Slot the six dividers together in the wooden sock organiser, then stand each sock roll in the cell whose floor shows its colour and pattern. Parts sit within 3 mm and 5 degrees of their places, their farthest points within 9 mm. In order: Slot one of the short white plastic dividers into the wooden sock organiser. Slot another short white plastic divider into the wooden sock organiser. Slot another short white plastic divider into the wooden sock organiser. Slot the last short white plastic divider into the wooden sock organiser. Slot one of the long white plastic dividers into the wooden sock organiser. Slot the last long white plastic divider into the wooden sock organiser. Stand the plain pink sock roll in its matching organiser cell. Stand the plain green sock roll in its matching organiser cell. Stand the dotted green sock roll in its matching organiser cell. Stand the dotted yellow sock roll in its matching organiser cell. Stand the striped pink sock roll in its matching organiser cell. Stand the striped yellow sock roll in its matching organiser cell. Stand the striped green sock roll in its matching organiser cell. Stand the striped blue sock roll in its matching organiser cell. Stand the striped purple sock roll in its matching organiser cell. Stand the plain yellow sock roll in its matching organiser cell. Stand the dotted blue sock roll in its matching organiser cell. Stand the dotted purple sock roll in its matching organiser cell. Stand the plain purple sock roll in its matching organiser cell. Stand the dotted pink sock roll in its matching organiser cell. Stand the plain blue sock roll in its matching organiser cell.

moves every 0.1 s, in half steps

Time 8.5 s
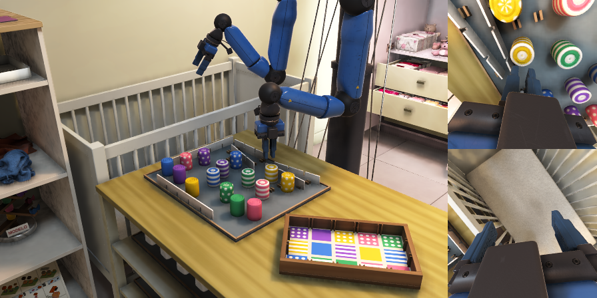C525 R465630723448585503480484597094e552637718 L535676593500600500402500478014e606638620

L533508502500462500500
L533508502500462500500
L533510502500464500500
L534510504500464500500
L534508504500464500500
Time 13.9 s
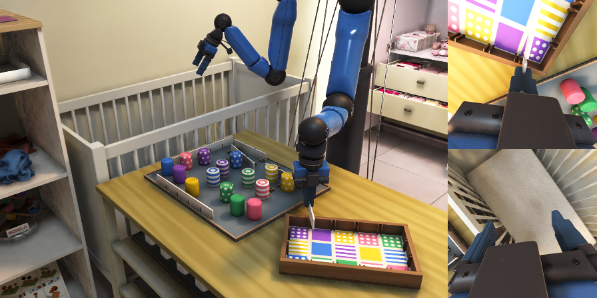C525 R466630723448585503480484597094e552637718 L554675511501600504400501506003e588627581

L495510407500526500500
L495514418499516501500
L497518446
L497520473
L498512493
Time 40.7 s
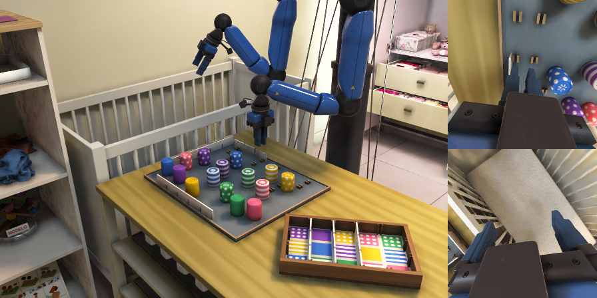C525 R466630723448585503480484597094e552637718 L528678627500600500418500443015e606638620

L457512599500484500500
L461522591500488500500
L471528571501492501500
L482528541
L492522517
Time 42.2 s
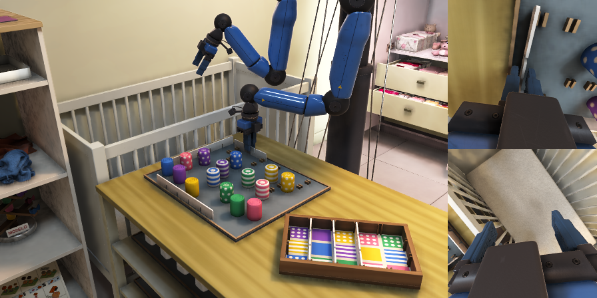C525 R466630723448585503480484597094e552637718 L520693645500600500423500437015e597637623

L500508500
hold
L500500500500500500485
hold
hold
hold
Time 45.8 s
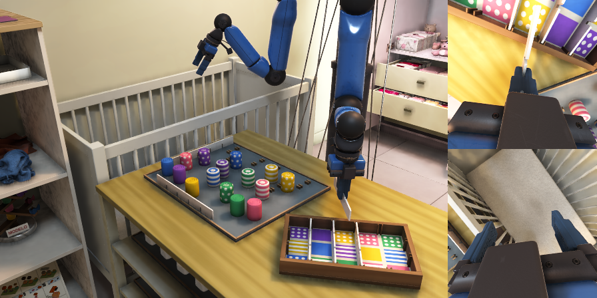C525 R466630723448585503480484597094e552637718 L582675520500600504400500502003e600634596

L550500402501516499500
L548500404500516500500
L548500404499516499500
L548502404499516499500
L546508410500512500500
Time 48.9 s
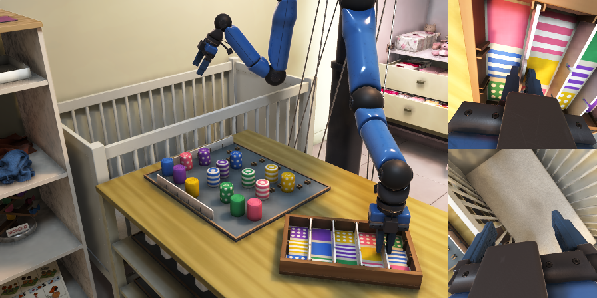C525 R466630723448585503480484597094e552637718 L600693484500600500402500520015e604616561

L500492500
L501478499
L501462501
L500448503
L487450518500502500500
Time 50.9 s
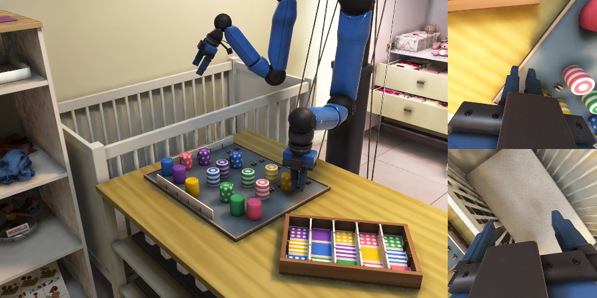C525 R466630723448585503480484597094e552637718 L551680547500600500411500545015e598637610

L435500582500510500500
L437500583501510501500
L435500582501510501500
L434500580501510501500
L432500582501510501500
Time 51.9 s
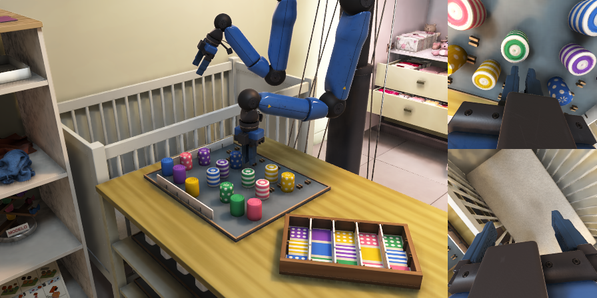C525 R466630723448585503480484597094e552637718 L515680594500600500421500562015e590636616

L432498582500510500500
L432500582500510500500
L434500580503510500500
L434498580503510500500
L434498583501510501500
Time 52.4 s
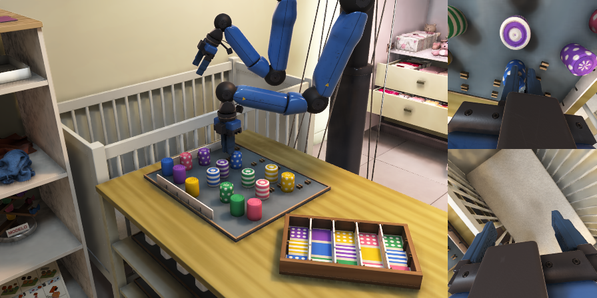C525 R466630723448585503480484597094e552637718 L496680616501600500428501569015e575632619

L434500583501510501500
L435500582501510501500
L435500582501510501500
L438504579501510501500
L440512573500508500500
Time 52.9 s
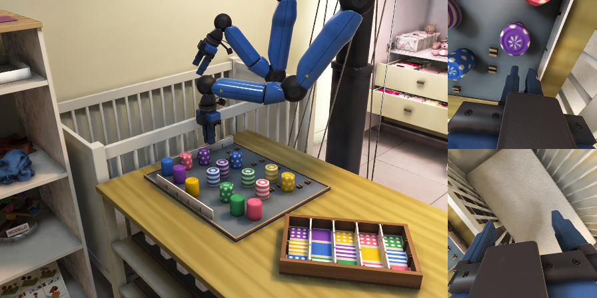C525 R466630723448585503480484597094e552637718 L478681640501600500435500576015e557623628

L455518556
L474520533
L489516512
hold
hold
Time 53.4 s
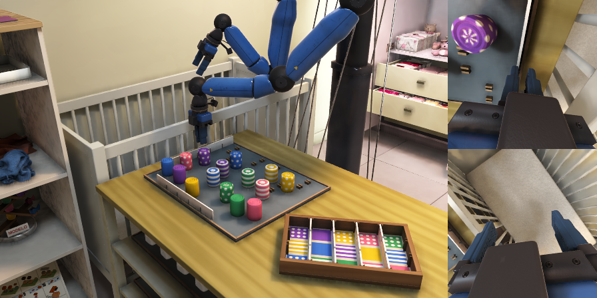C525 R465630723448585503480484597094e552637718 L472685648501600500436501577015e549616632

hold
hold
L505504494
L511510491
L509512492
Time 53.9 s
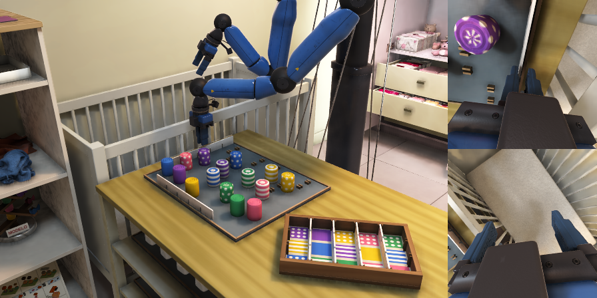C525 R465630723448585503480484597094e552637718 L473686647501600500436500577015e550618632

L503514497
L501524499
L500530500
L500526500
L500518500
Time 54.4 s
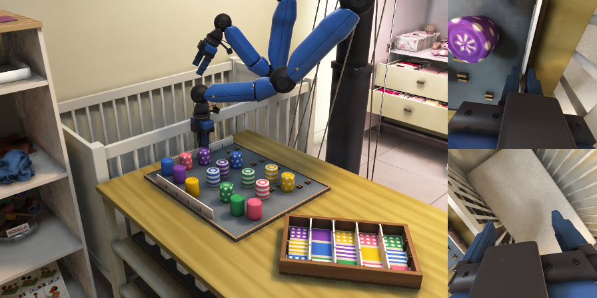C525 R465630723448585503480484597094e552637718 L473693647501600500436501577015e550617632

hold
hold
L500498500500500503485
hold
L500500500500500500500
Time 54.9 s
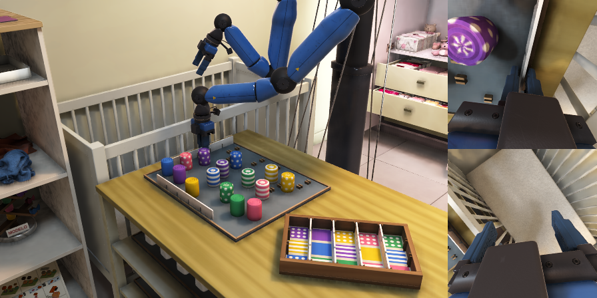C525 R466630723448585503480484597094e552637718 L473694647499600500436500577015e550618631

hold
hold
hold
hold
hold
L501486501
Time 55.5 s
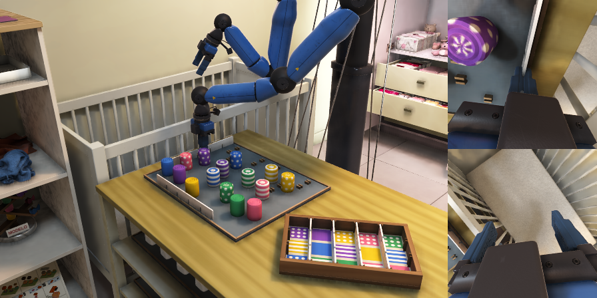C525 R466630723448585503480484597094e552637718 L473694646500600500436500577003e550617632

L501470501
L503446497
L506424490
L521420470500502500500
L537428450500504497500
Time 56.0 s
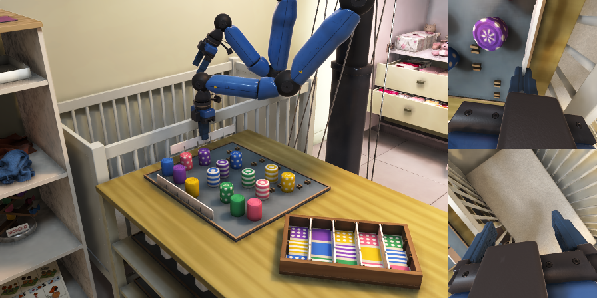C525 R465630723448585503480484597094e552637718 L475678644499600500437499577003e555621630

L548452431500510497500
L556474419500514500500
L562492413500516500500
L563498411500516497500
L562500413500516497500
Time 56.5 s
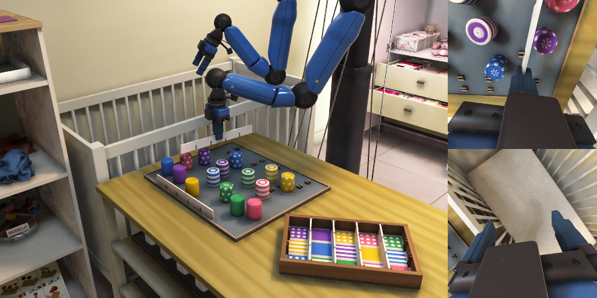C525 R466630723448585503480484597094e552637718 L491671622500600501447499585003e569630621

L562502413499516499500
L562502413499514499500
L562502413499514499500
L562500413499516499500
L560500414499516501500
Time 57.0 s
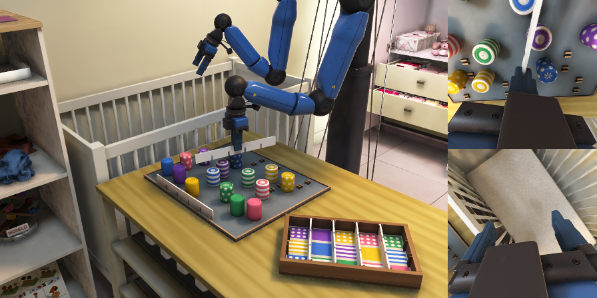C525 R466630723448585503480484597094e552637718 L508671597501600501460499592003e582634615

L559500413499516501500
L560502412497516500500
L562500413497514500500
L560500414497514500500
L559500413497516500500
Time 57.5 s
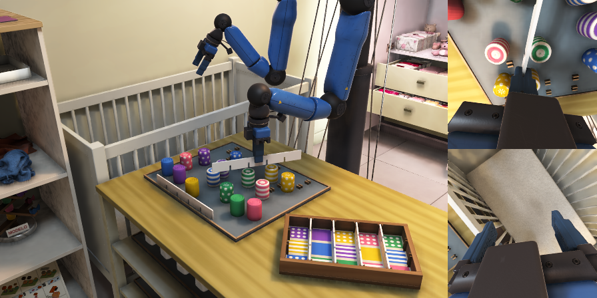C525 R466630723448585503480484597094e552637718 L523671576499600500473500596003e591636612

L560500412497516500500
L560500412497516497500
L560500412498516496500
L560500412500514497500
L562500413500514497500
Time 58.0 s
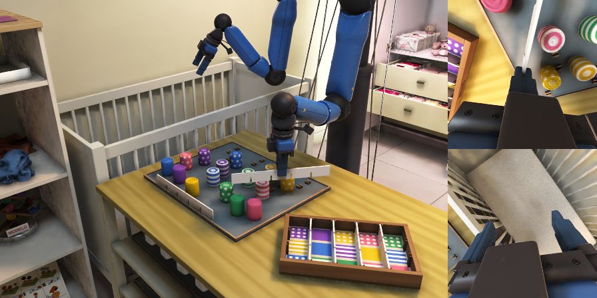C525 R466630723448585503480484597094e552637718 L541671549500600500489500599003e593636606

L562500413500516497500
L562500413500516497500
L560500412500516497500
L560500412500516497500
L560498412499514499500
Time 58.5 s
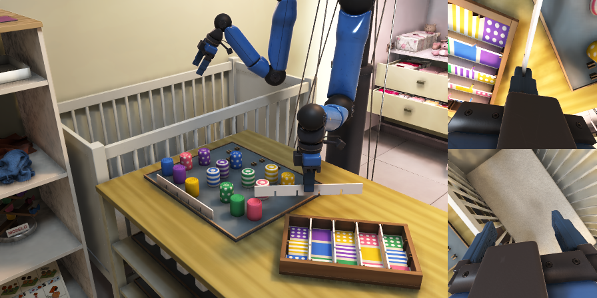C525 R466630723448585503480484597094e552637718 L558671525502600501505499600003e592633594

L560500412499514499500
L560504414499516499500
L559508416499516499500
L552522423499512499500
L544534435
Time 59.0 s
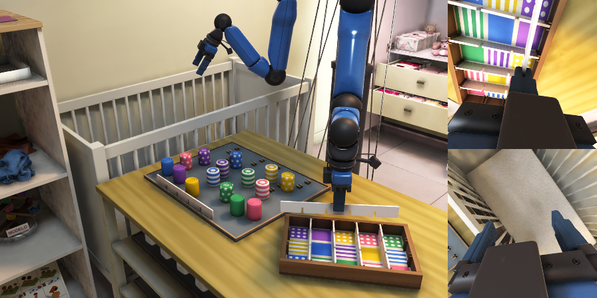C525 R466630723448585503480484597094e552637718 L575674502503600500519499598003e594626578

L526534459497502500500
L510528482
L500516497
L499504501500500500500
hold
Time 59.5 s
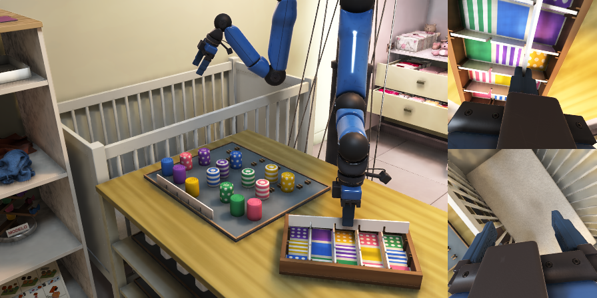C525 R466630723448585503480484597094e552637718 L578680496503600499520500598003e595624574

hold
L500506500
L500512500
L500516500
L500516500
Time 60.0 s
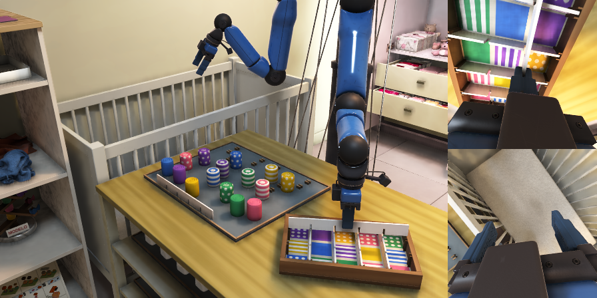C525 R466630723448585503480484597094e552637718 L578683496503600500520500598003e595624574

L497512500
L494508500
L497508500
L497514500500500503500
L499526501502500504500
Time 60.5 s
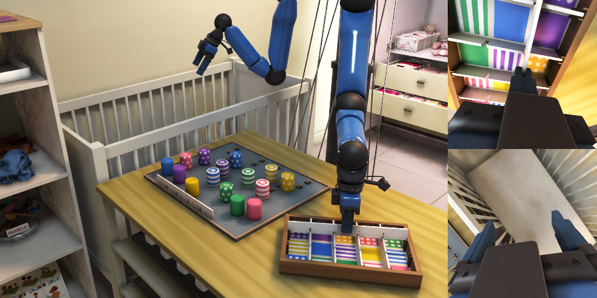C525 R466630723448585503480484597094e552637718 L578686496502600500520500598003e595624574

L500534500502500504500
L500534500
L499528501
L499514501
hold
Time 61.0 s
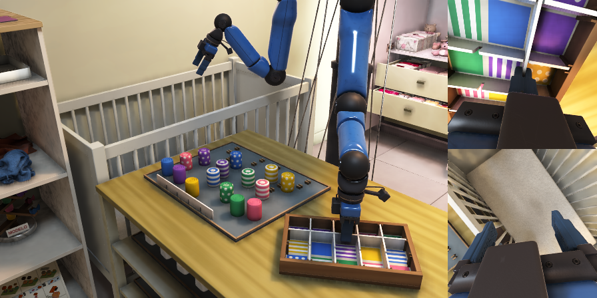C525 R466630723448585503480484597094e552637718 L578693496500600500520500598003e596624573

hold
hold
L499504501500500500512
hold
hold
hold
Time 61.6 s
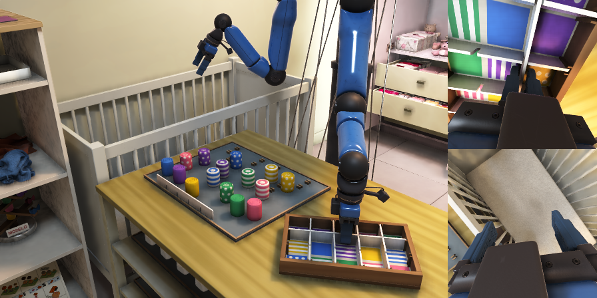C525 R466630723448585503480484597094e552637718 L578694496500600500520500598015e595624574

L500490497
L501478499
L500456500
L500430500
L500410500497500500500
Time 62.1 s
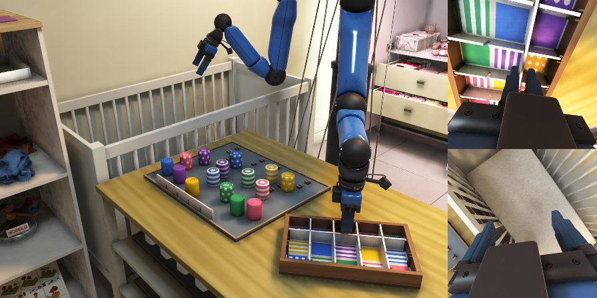C525 R466630723448585503480484597094e552637718 L578684496500600500520500598015e596624574

L500400500
L500400500497500500500
L501404499497500500500
L501422499499500501500
L500448500499500501500
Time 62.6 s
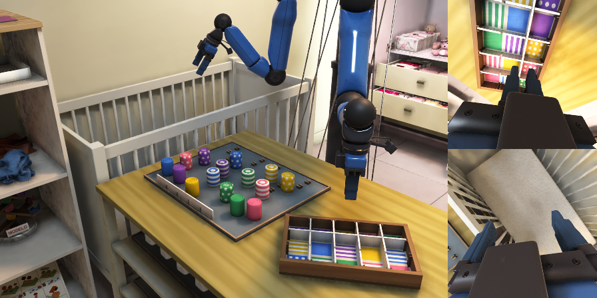C525 R466630723448585503480484597094e552637718 L578656496499600496520504598015e595623572

L500472500
hold
hold
L500500500
hold
R500502500 L500504500
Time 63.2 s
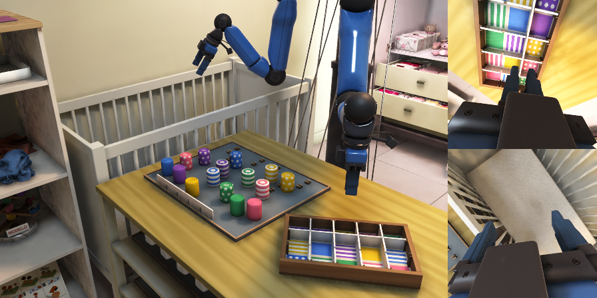C525 R466630723448585503480484597094e552637718 L578654496499600496520504598015e595623572

R500514500e500514500 L500514500e500514500
R500530500e497532500 L500530500e500532500
R500542500e500542500 L500542500e500542500
R500550500e508542500 L500550500e500544503
R500550500e508542500 L500548500e500542503
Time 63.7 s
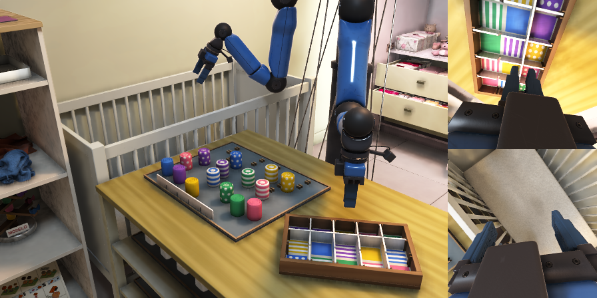C525 R465641723448585503480484597094e553646718 L578665496499600496520504598015e595631572

R500544500e503542500 L500544500e499542501
R501538501e497540500 L500538500e500540500
R501538501e497540500 L500538500e500540500
R500538500e500540500 L500538500e500540500
R500540500e500540500 L500540500e500540500
